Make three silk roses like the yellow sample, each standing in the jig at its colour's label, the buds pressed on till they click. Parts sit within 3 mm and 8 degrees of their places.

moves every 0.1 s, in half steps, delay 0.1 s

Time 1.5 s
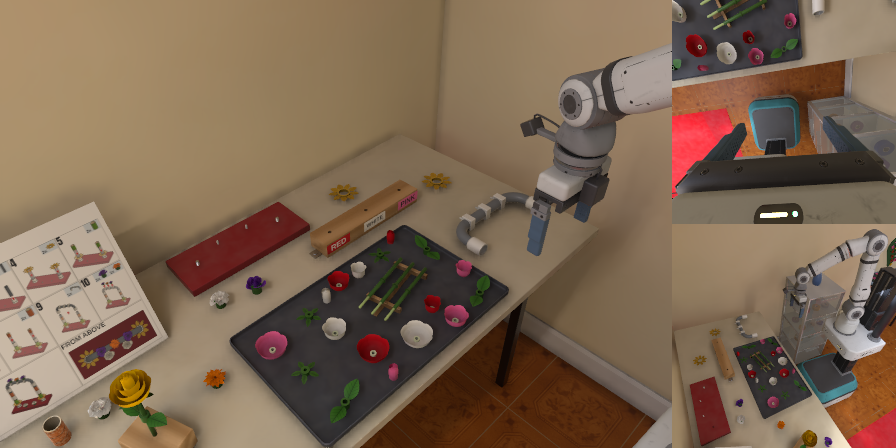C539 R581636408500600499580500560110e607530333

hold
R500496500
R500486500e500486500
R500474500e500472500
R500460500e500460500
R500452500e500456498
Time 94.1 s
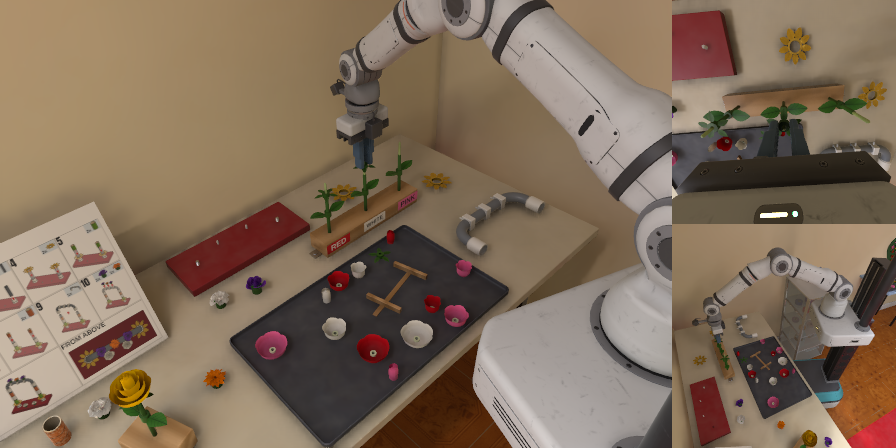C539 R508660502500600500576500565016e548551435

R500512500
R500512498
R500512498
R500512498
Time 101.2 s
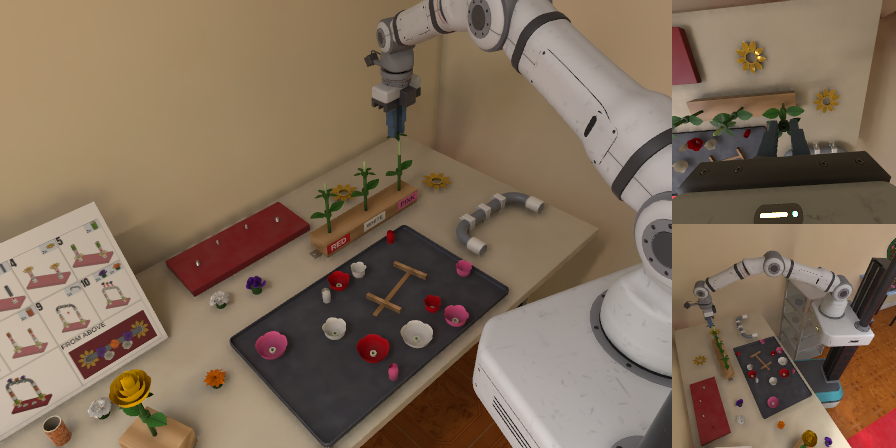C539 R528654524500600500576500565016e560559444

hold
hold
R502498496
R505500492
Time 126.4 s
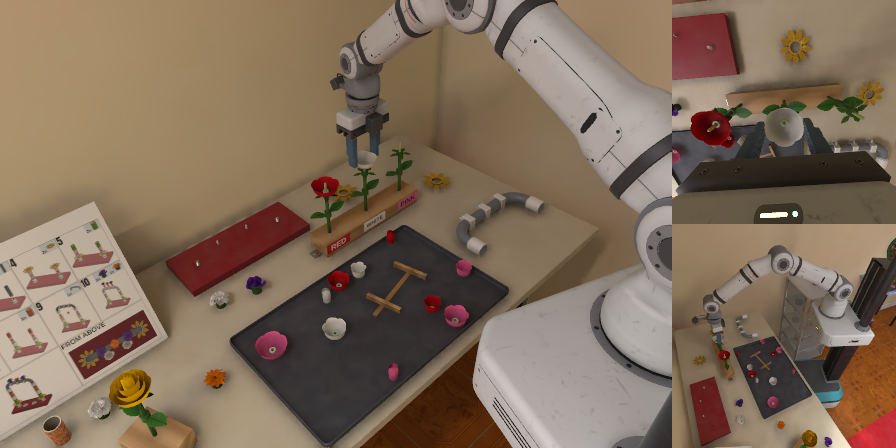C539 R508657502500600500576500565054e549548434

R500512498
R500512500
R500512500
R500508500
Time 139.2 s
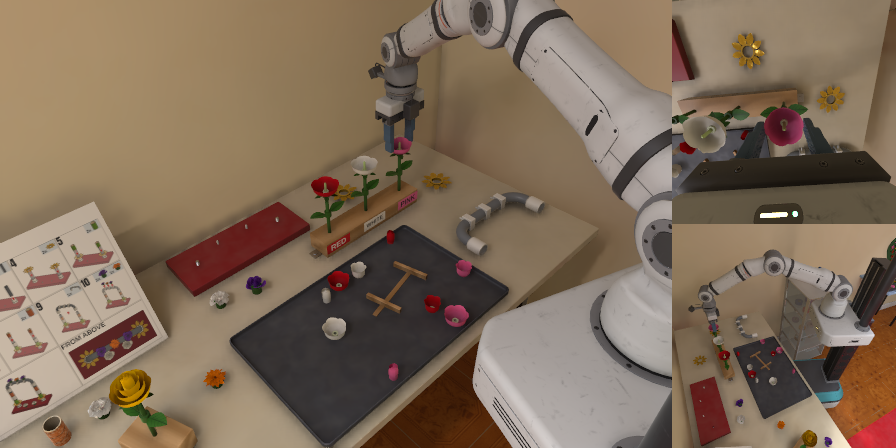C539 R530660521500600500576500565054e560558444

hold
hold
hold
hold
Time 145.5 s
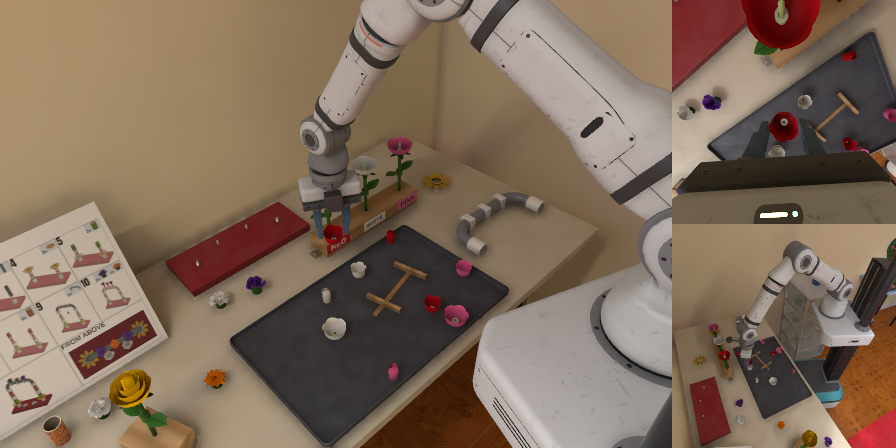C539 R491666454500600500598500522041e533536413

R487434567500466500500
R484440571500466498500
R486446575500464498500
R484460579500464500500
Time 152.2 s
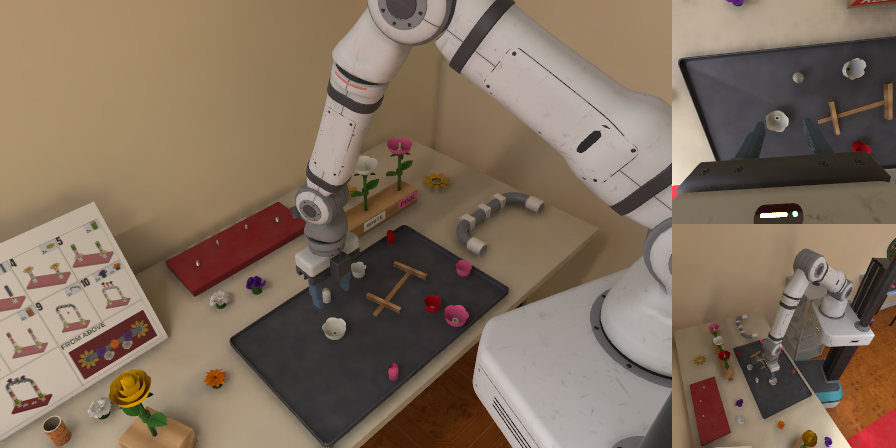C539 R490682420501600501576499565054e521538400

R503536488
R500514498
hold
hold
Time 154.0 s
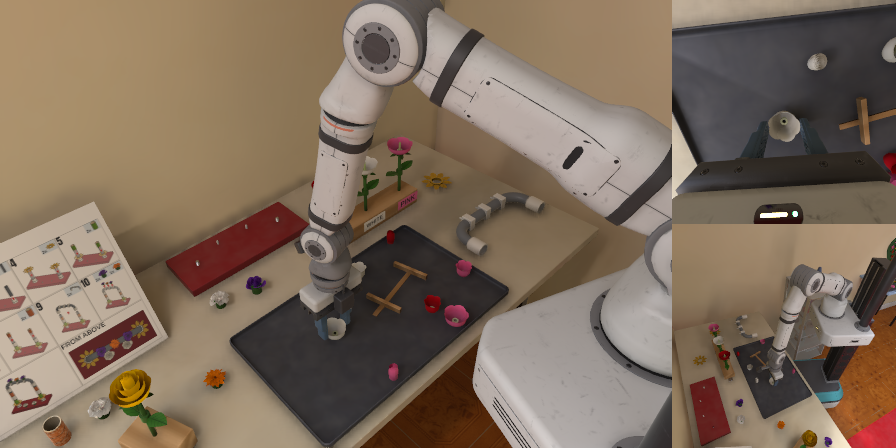C539 R490696416500600500576500565044e515549401

hold
hold
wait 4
R502466502
R501432508
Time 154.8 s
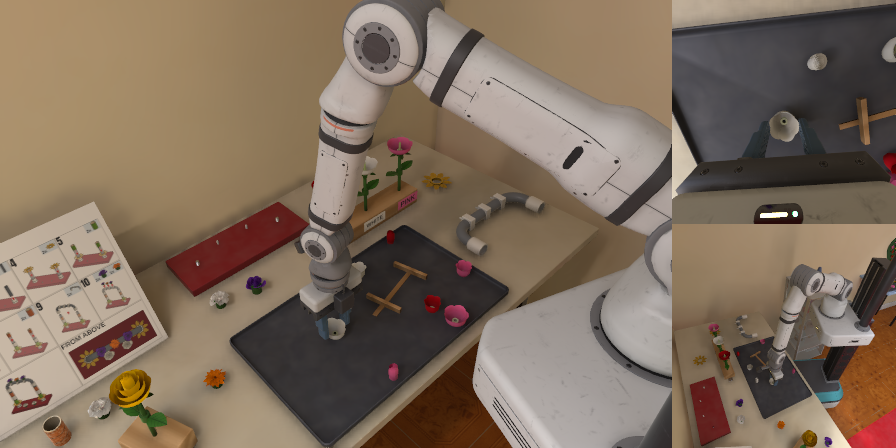C539 R490696415500600500576500565042e515549401

R504408528
R510410553
R514424579
R519440596
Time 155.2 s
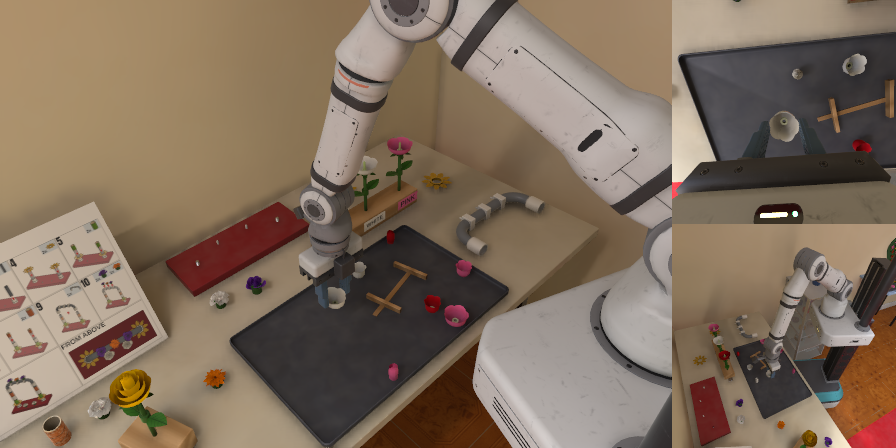C539 R491678423500600500576500565042e523537401

R520450602
R518450604
R518452604502500498500
R518452604
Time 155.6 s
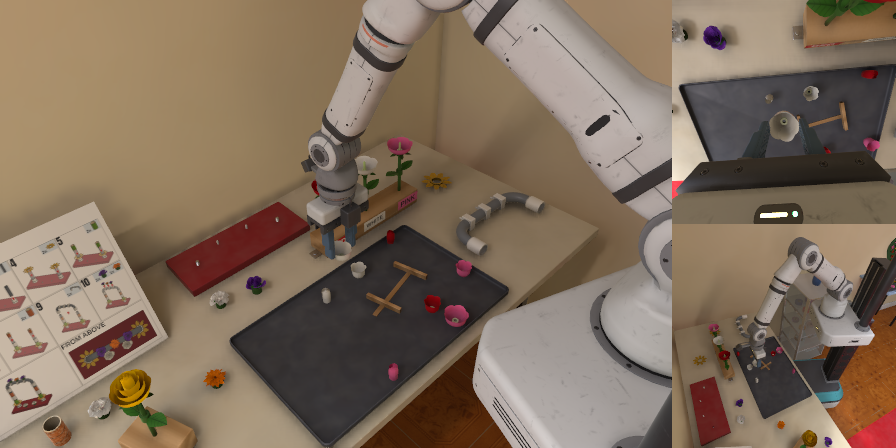C539 R495667444500600499576501565042e533532409

R518452602
R518450602
R520452602
R520454604
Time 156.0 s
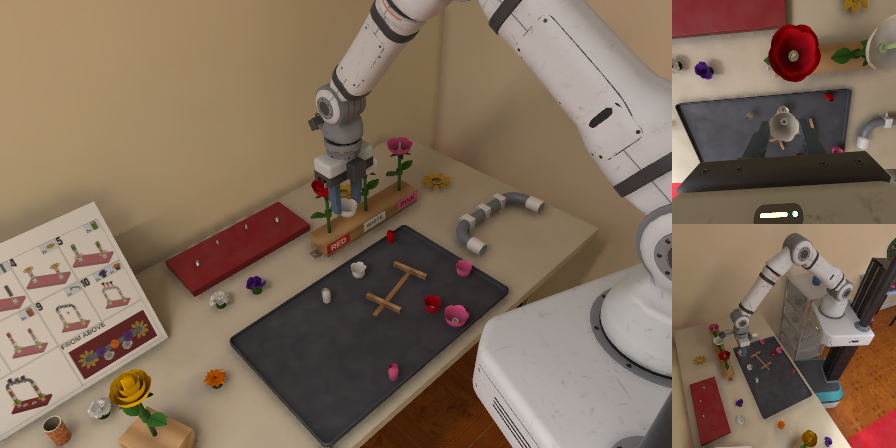C539 R498657465500600500576500565042e540531416

R520462606
R520470610
R519484612
R520494608
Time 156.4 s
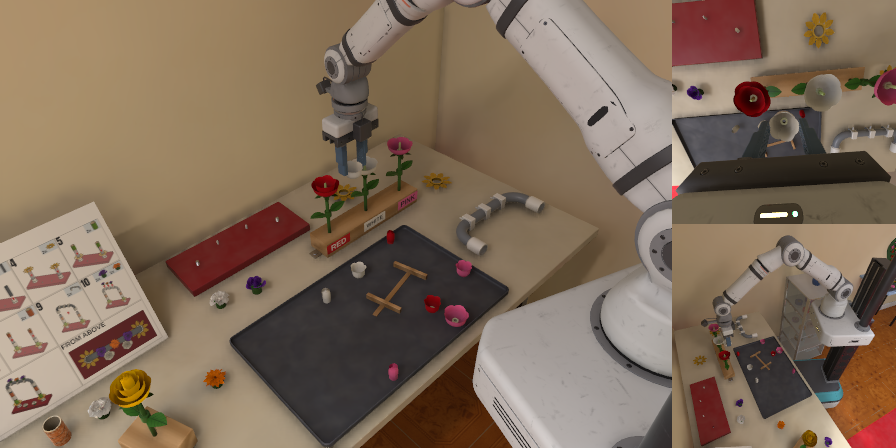C539 R502650487500600500576500565042e545536424

R517502590
R513504569
R505502539
R501500514
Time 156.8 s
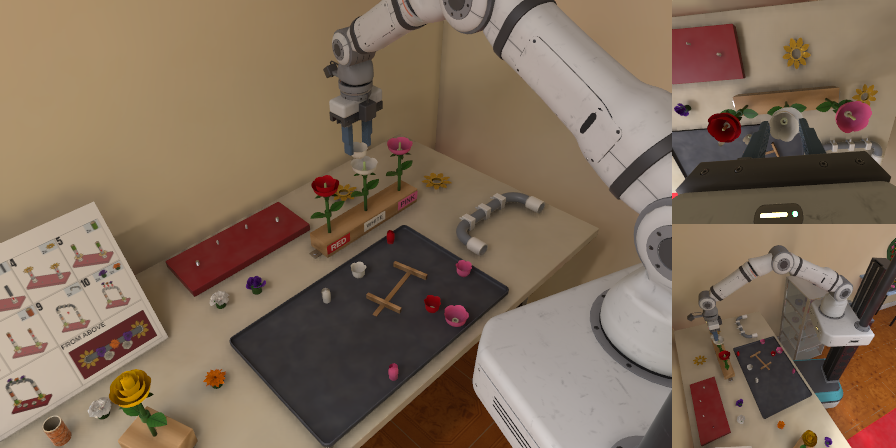C539 R505651505500600500576500565042e548548433

hold
hold
hold
R500500498
R502500494
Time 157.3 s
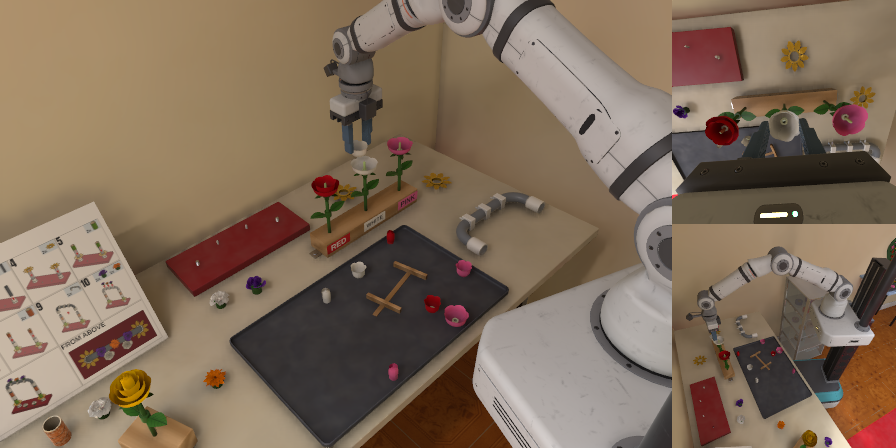C539 R505651505500600500576500565042e548549434

R507500492
R509500491
R509500491
R509500491
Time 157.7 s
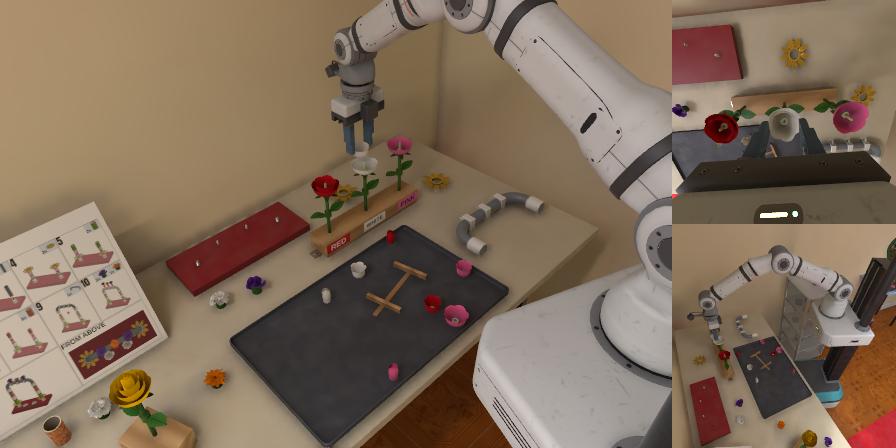C539 R506651504500600500576500565042e548548434

R507500490
R507504492
R507506492
R504510494
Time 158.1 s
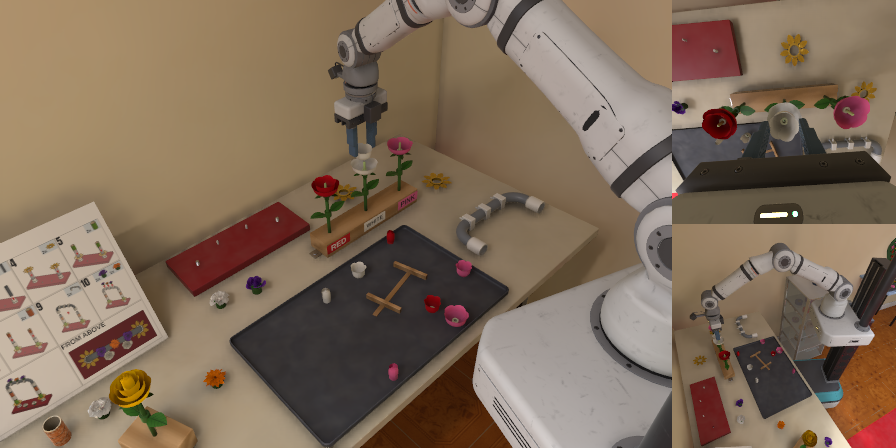C539 R508651502500600500576500565042e549546433

R502510498
R500512500
R500512500
R500512500
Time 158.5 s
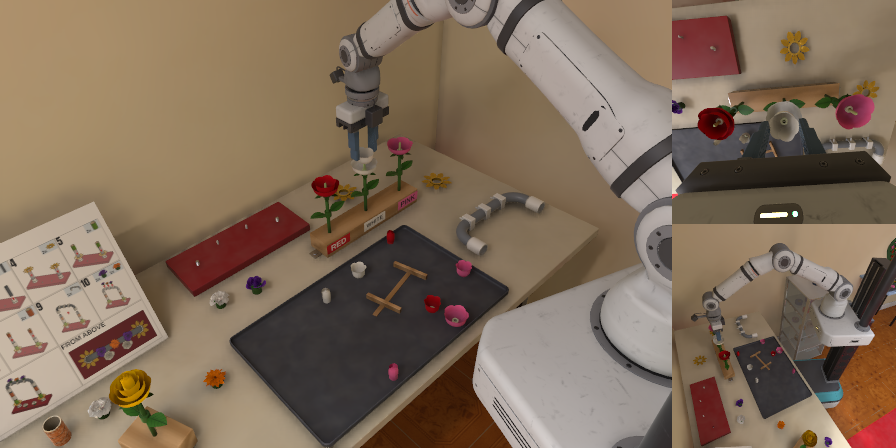C539 R508653501500600500576500565042e549546433

R500512500
R500510500
R500510500
R500510498
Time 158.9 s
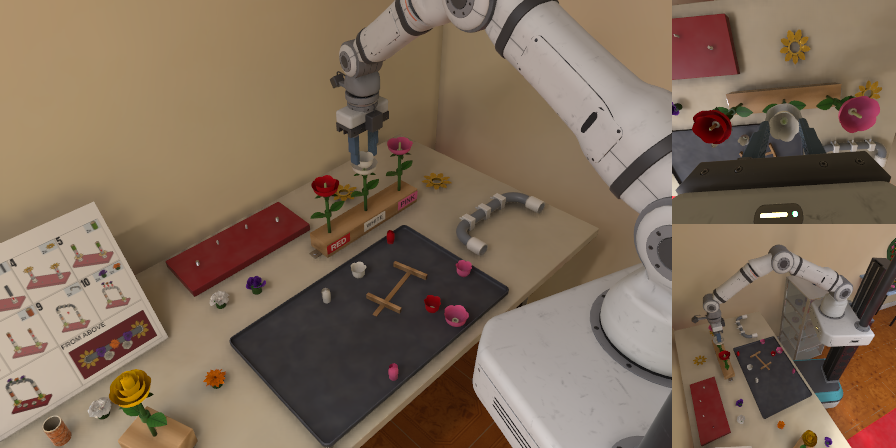C539 R508656502500600500576500565042e549548434

R500512498
R500508500
hold
hold
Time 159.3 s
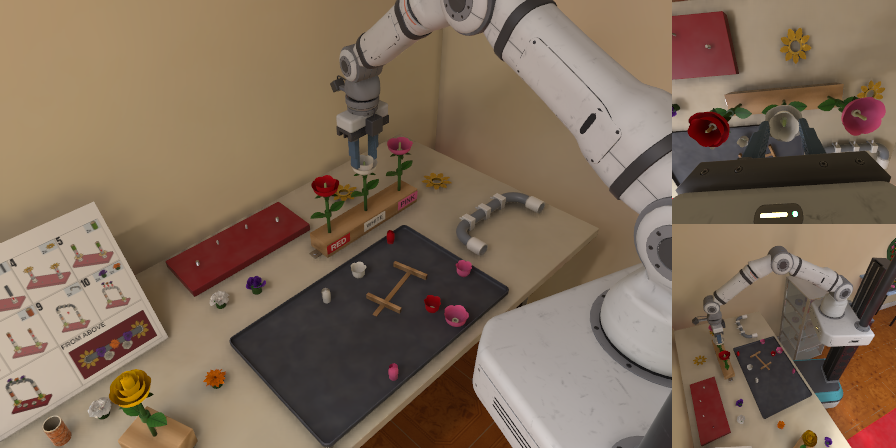C539 R508658501500600500576500565042e548549434

hold
R500500498500500500513
hold
hold
hold
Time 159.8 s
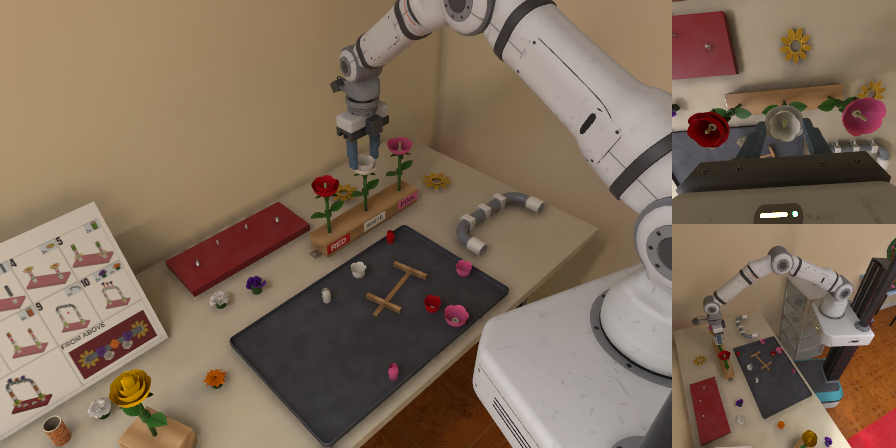C539 R508658501500600500576500565055e548549434

hold
hold
R507472490
R514452475
R528466444
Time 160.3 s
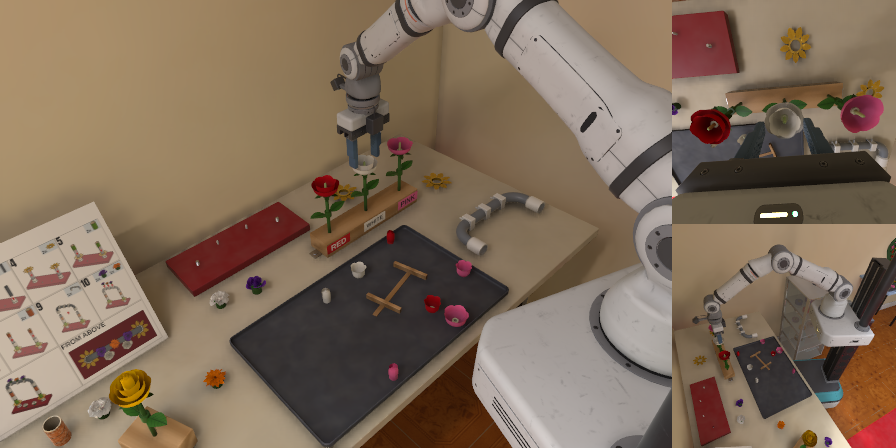C539 R509655500500600500576500565055e549547434

R541502417
R545528405
R545536405
R545540405
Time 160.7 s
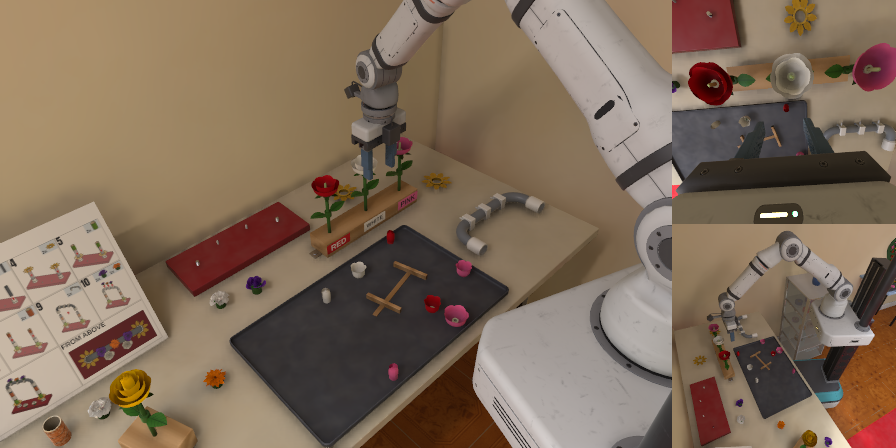C539 R517656484500600500576500565055e552534427

R545540405
R545540405
R547540405
R547540407
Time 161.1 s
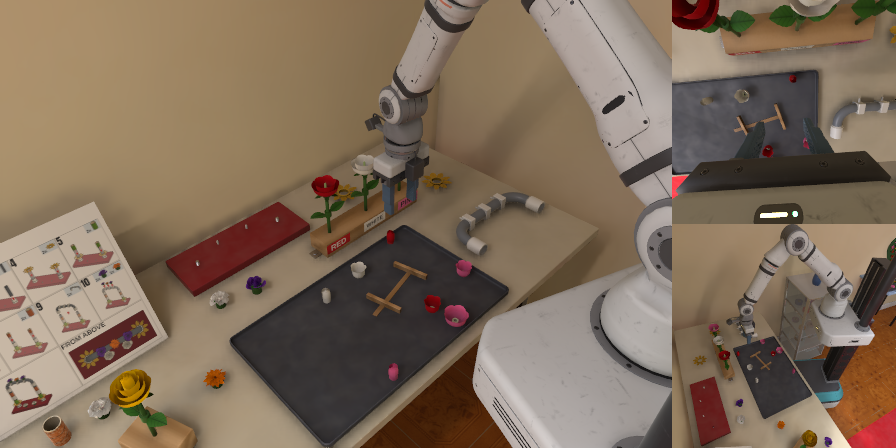C539 R527664464500600500576500565055e553528422

R545542407
R545542407
R545540405
R545540405
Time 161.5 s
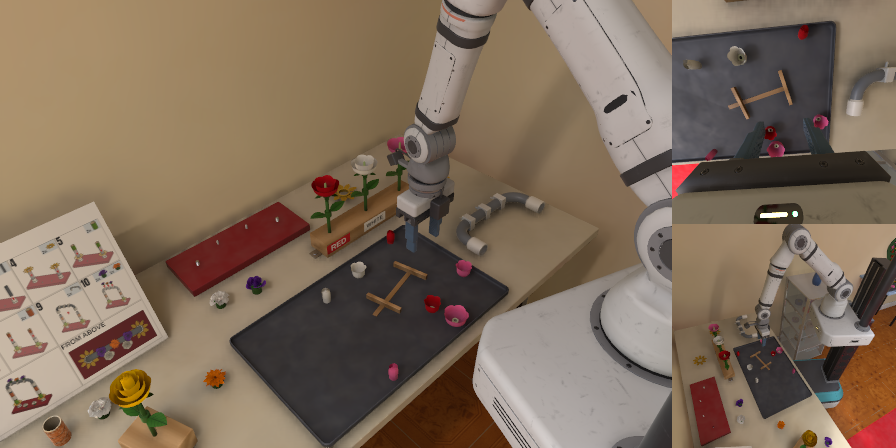C539 R536673445500600500576500565055e553526420

R545542407
R545548411
R541552417
R529556442
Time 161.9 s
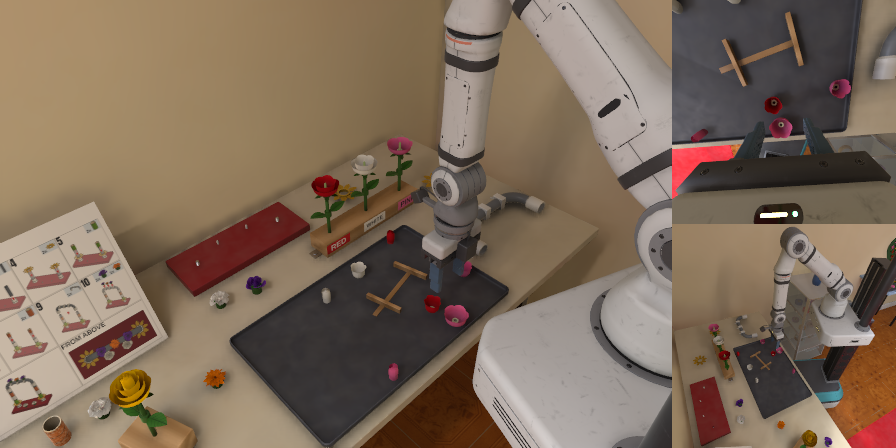C539 R546682426500600500576500565055e550529421

R517554467
R507534488
R502512496
hold
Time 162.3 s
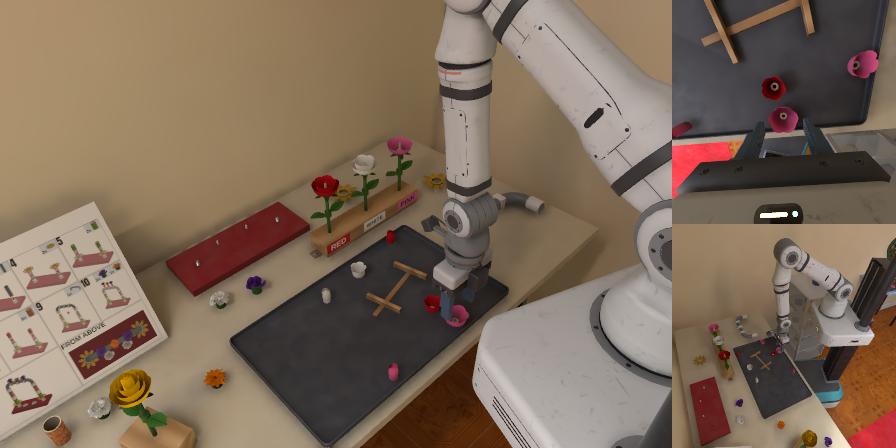C539 R549691420500600500576500565055e545539426

hold
R498512500
R498524500
R500528500
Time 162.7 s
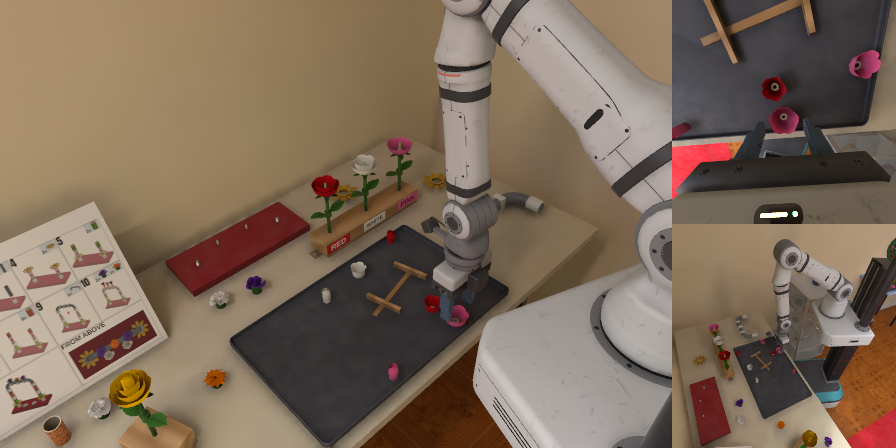C539 R549692420500600500576500565055e545540426

R500522500
R500512500
hold
hold
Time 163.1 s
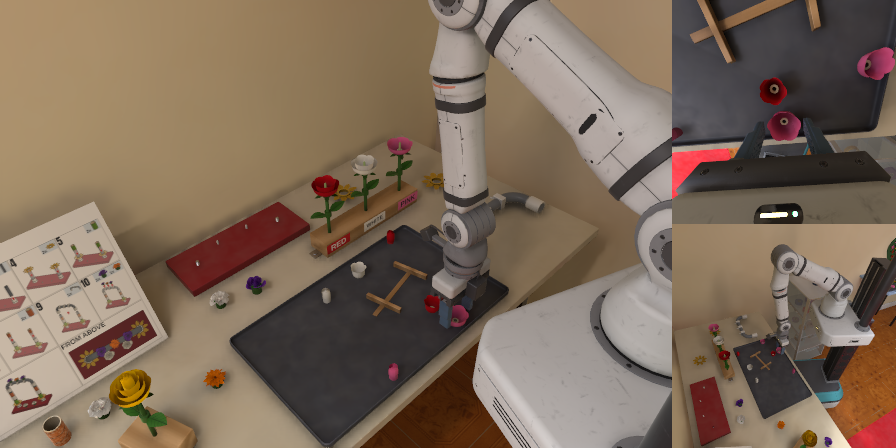C539 R549696420500600500576500565055e543545428

hold
R500500498500500500487
hold
hold
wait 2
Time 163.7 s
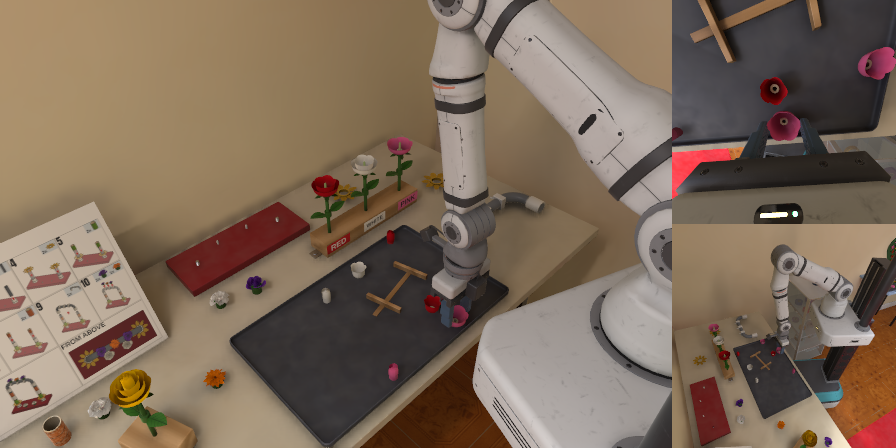C539 R549696420500600500576500565045e543545428

hold
hold
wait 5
R500464504
R499430510
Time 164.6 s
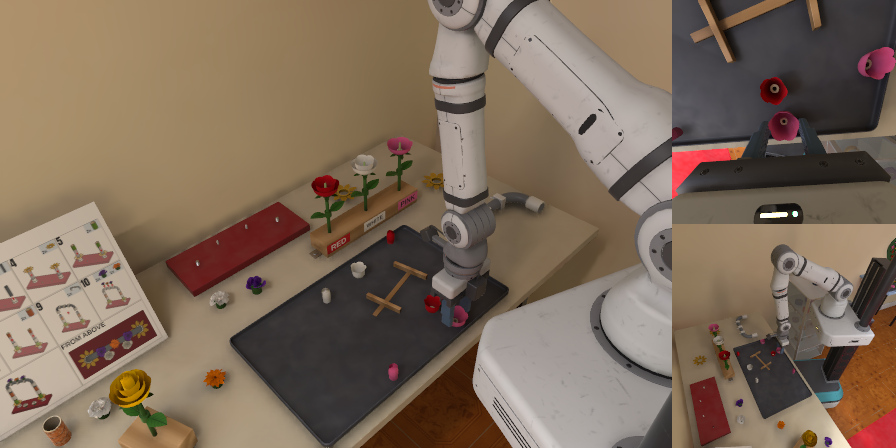C539 R549696420500600500576500565042e543545428

R496410532
R490414557
R481430585
R480446599
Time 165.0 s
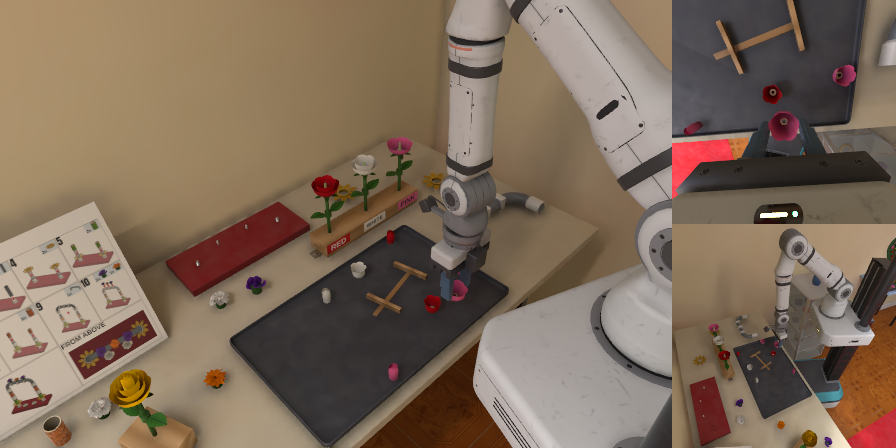C539 R547680426500600500576500565042e551529421

R480456607
R480458609
R480458609
R478458607
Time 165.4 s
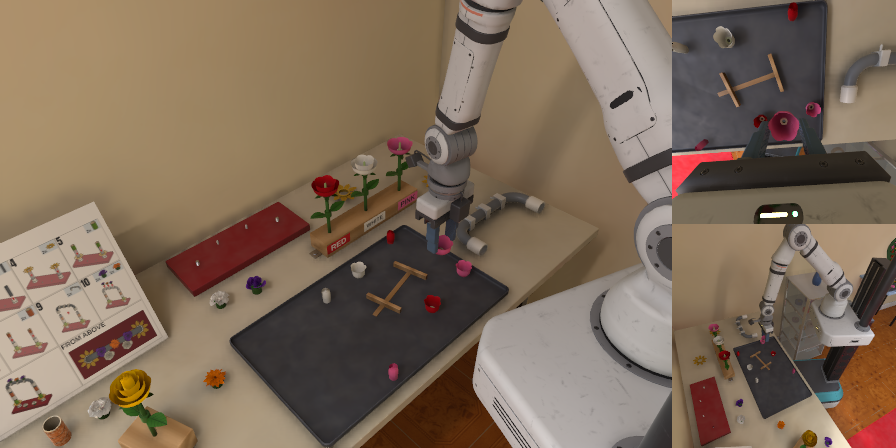C539 R543670447500600500576500565042e558524421

R478458607
R478458607
R480458607
R480460607
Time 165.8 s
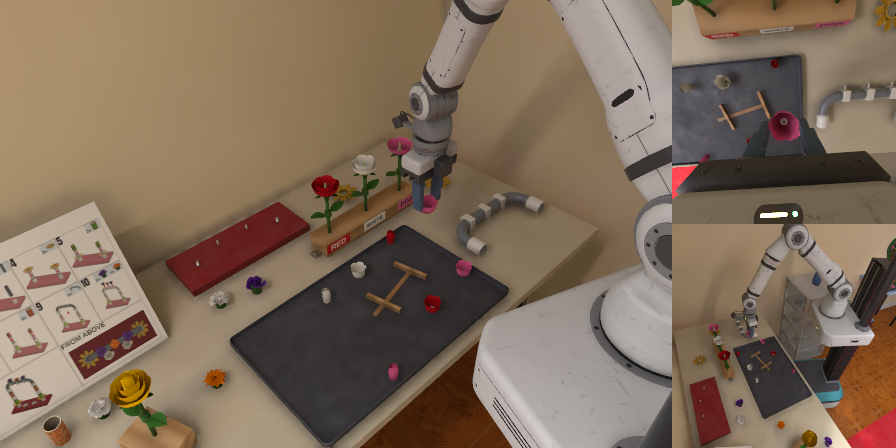C539 R538661469500600500576500565042e561525424

R478460607
R478460607
R478466609
R477474611
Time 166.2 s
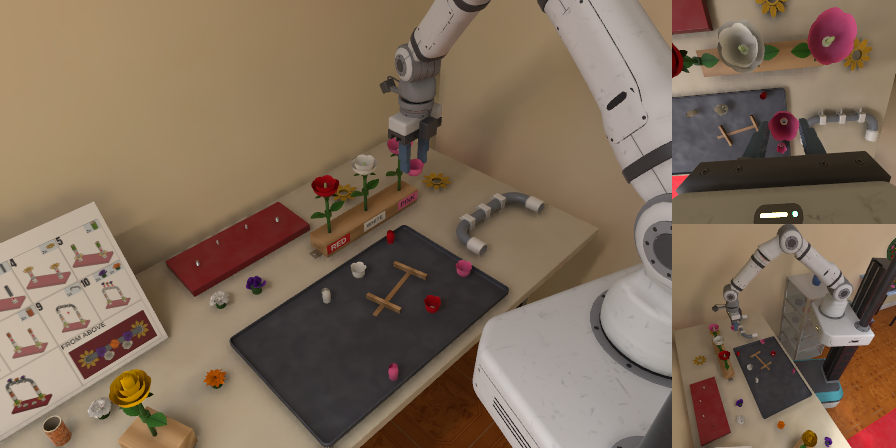C539 R534653492500600500576500565042e562531430

R477488613
R477496611
R481502593
R484502571
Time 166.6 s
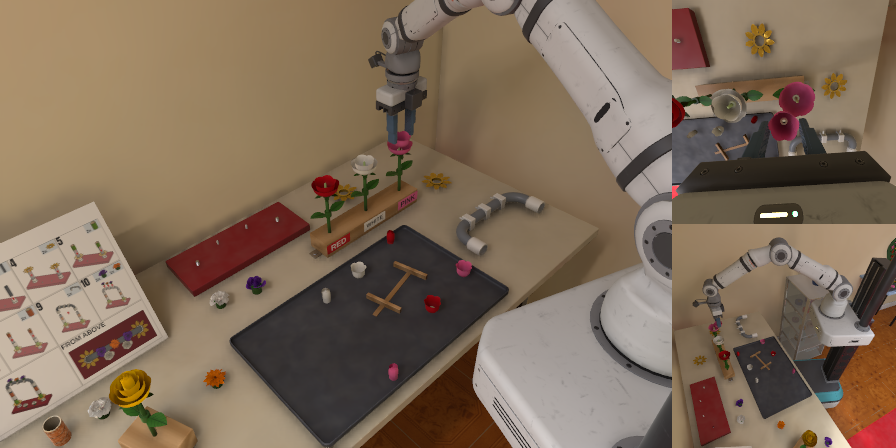C539 R529650514500600499576500565042e561547439

R493502540
hold
hold
hold
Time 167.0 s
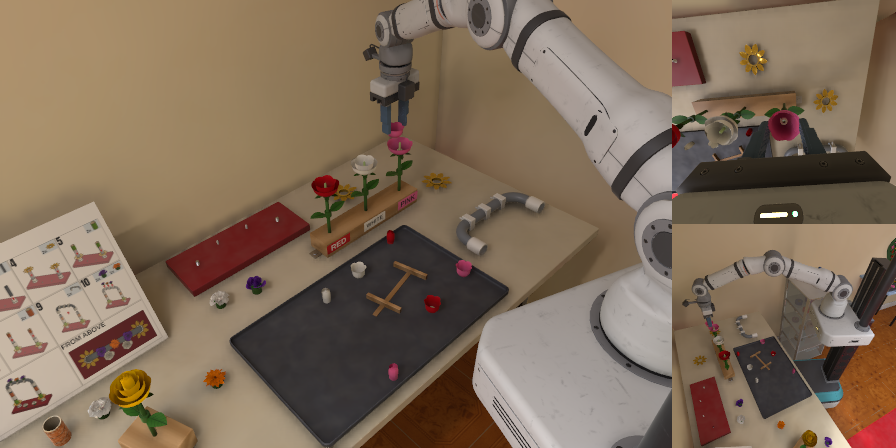C539 R527651524500600499576500565042e560559444

hold
hold
R500498498
R504498494
R507500490
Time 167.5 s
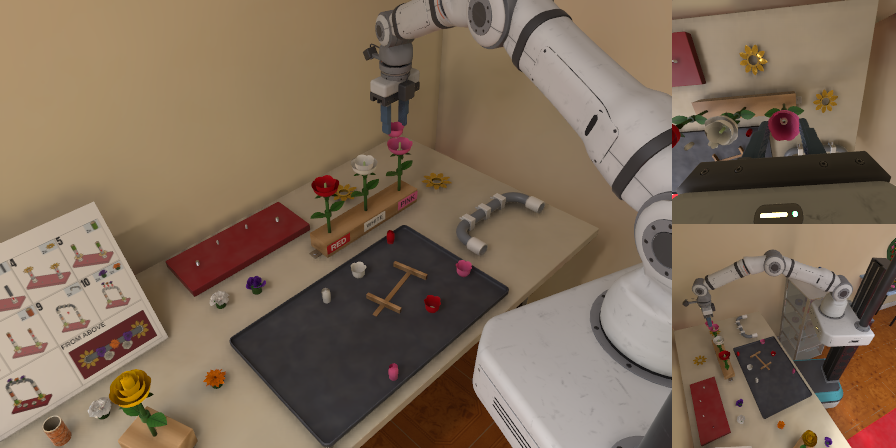C539 R527651524500600500576500565042e560558444

R509500489
R507500490
R507500490
R507502490
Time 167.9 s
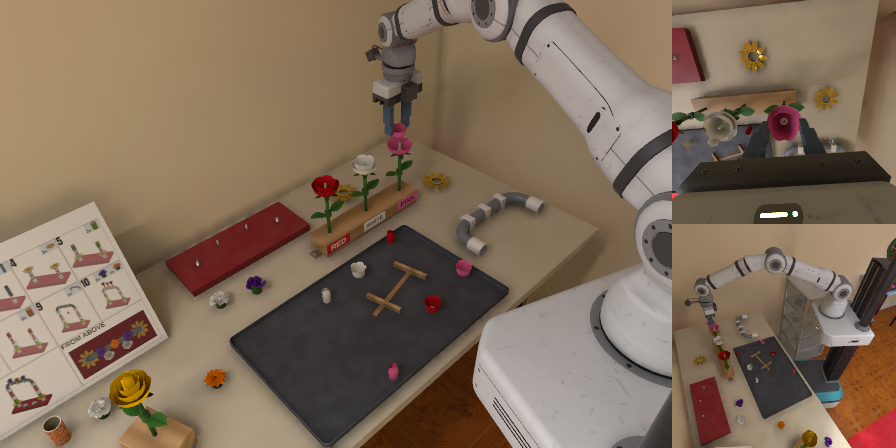C539 R529651522500600500576500565042e560555443

R507504492
R506508494
R504510496
R500510498
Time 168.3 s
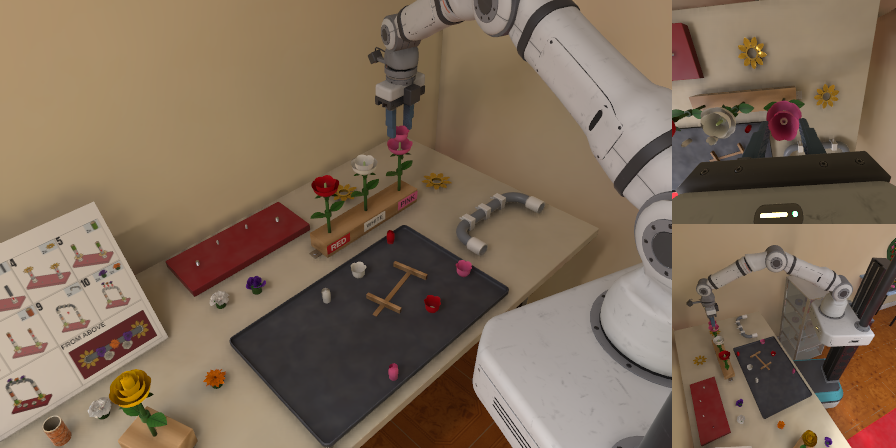C539 R530652520500600500576500565042e561553442

R500512500
R500512500
R500512500
R500512498
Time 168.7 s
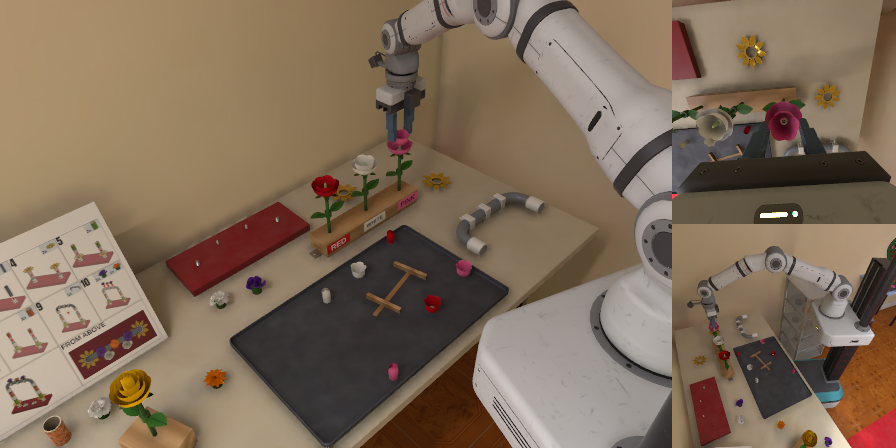C539 R530654520500600500576500565042e561554443

R500512498
R500512500
R500510500
R500508500
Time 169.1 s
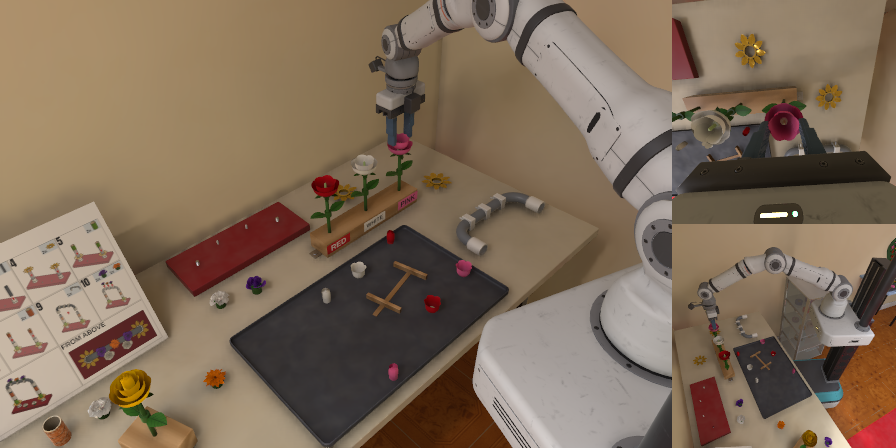C539 R530657520500600500576500565042e561556443

hold
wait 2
R500500500500500500512
hold
hold
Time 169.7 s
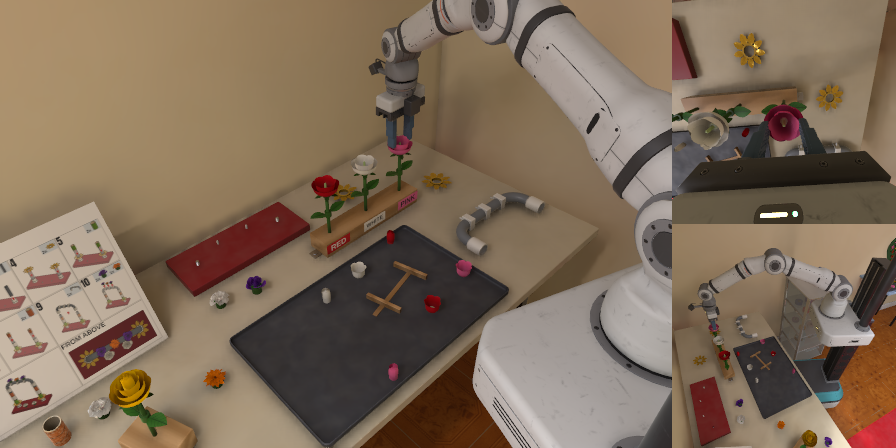C539 R530658520500600500576500565042e561557443

hold
hold
hold
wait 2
R501474486500500500497
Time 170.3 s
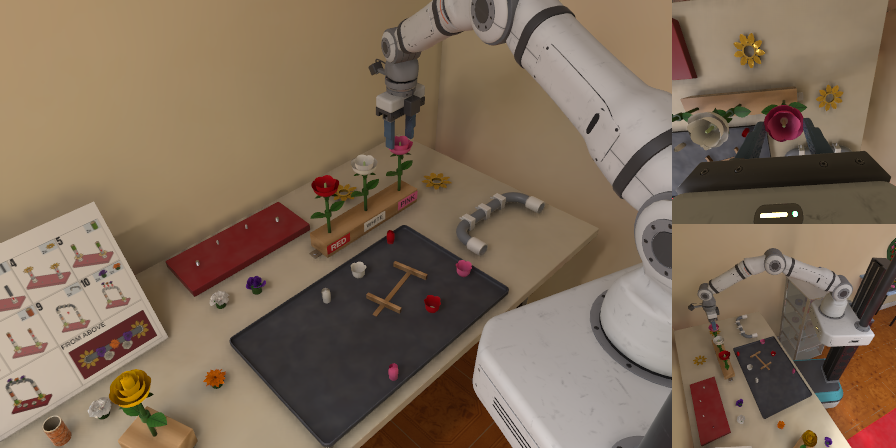C539 R530658520500600500576500565054e561557443

R502454470
R505464436
R509502406
R510528392
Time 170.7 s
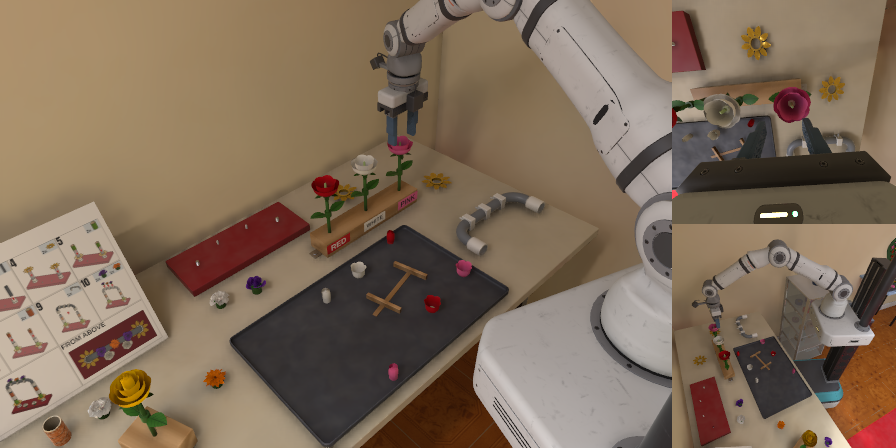C539 R531653509500600500576500565051e561543437

R508536392
R508538394
R510540394
R510540394
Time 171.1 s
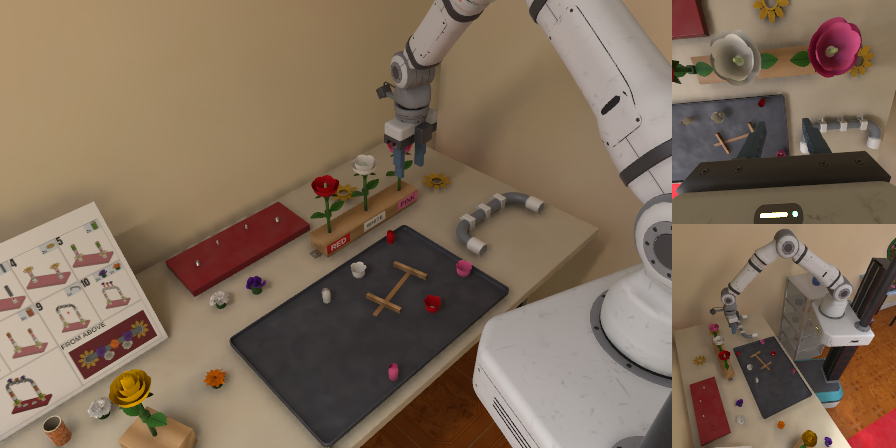C539 R533660489500600500576500565051e560535432

R510538394
R508540394
R508540394
R510540394
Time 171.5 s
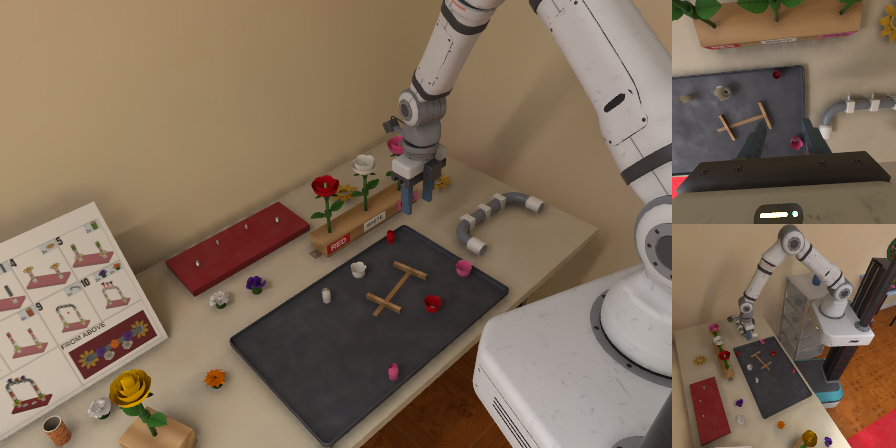C539 R535668468500600500576500565051e558529426

R510540394
R508540394
R508542394
R508546398
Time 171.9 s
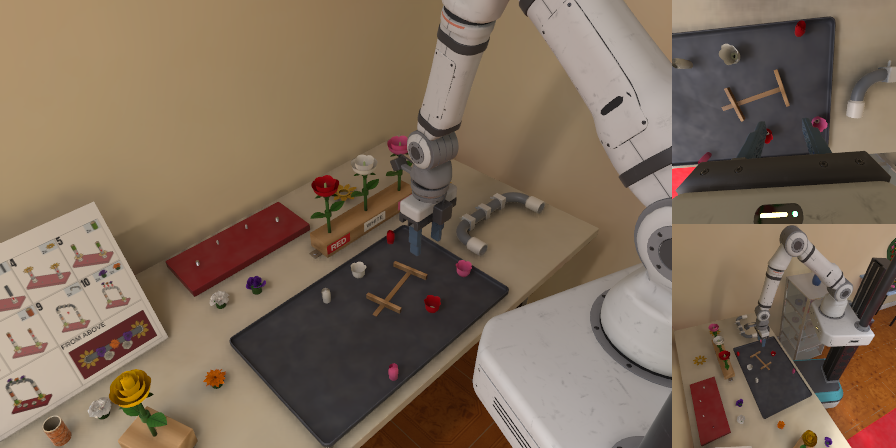C539 R537676446500600500576500565051e553529423

R509550406
R507556432
R503554462
R501534486500500500500
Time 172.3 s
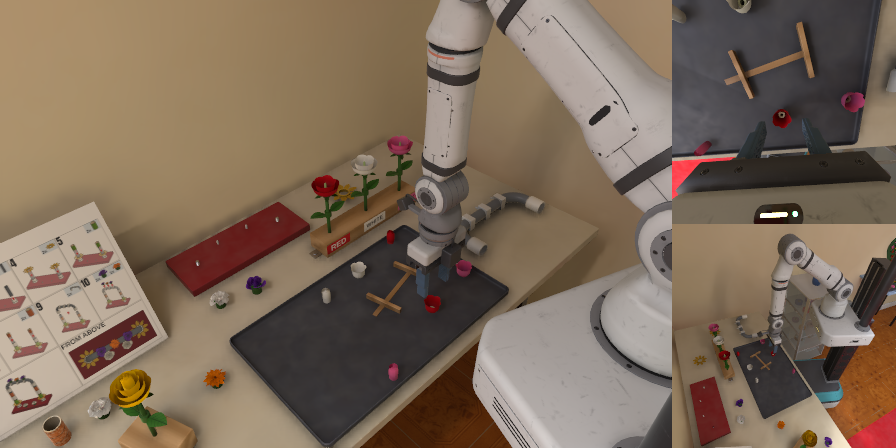C539 R539687429500600500576500565051e545534422

R500512496
hold
hold
R500512500500500500492
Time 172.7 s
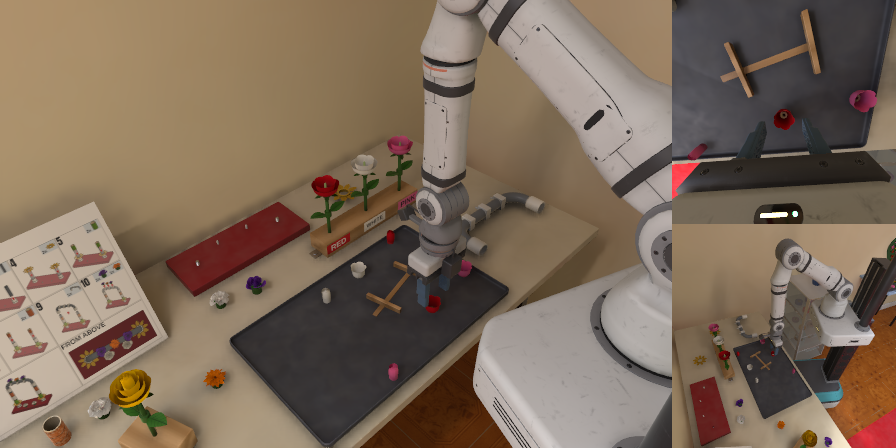C539 R539690428500600500576500565051e543538424

R500524498
R500526498
R500520500
R500510500
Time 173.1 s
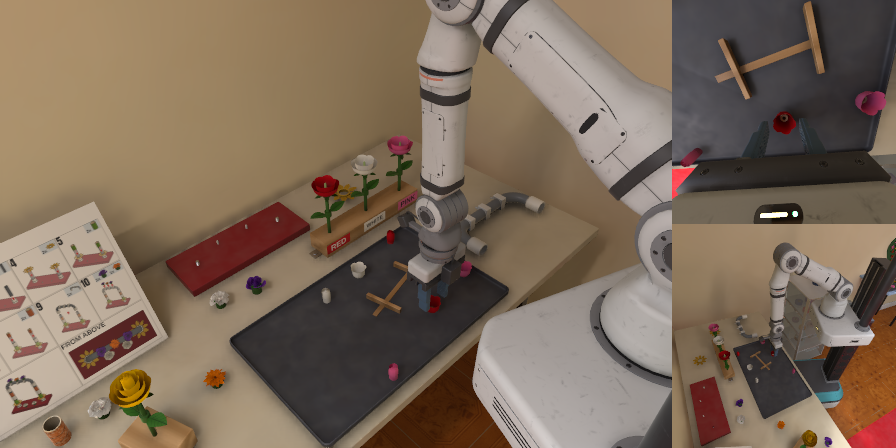C539 R539694428500600500576500565043e541542425

R500504500
hold
hold
R500500500500500500486
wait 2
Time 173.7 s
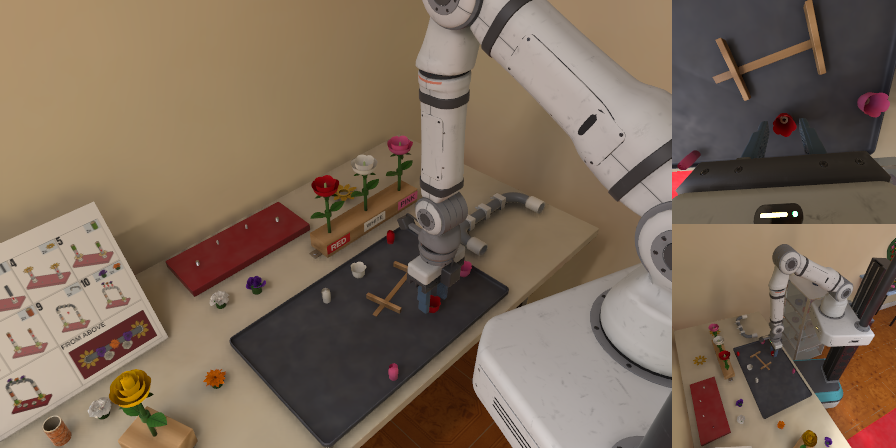C539 R539695428500600500576500565043e541543426

hold
hold
hold
hold
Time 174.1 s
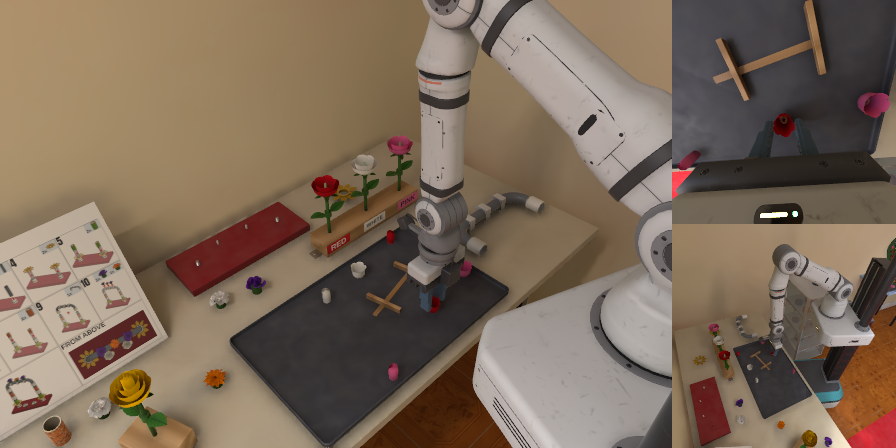C539 R539695428500600500576500565030e541543426

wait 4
R500464502
R496428506
R480406521
R463408537
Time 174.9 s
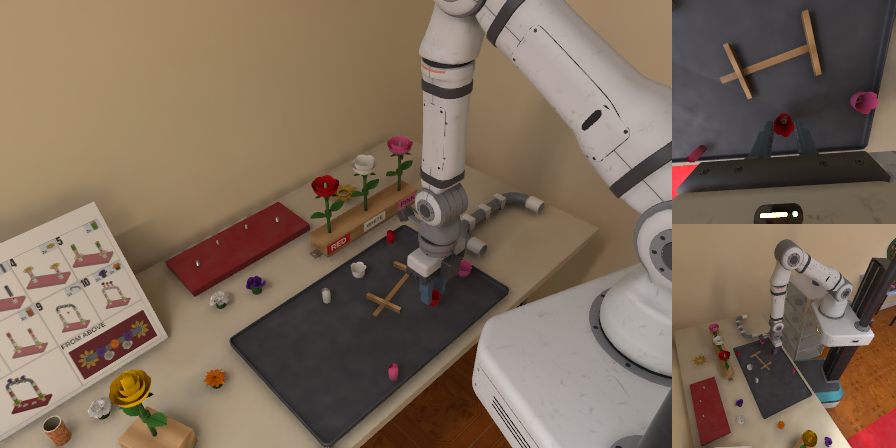C539 R538688429500600500576500565030e543537423

R443420560
R434434569
R430442575
R430444577
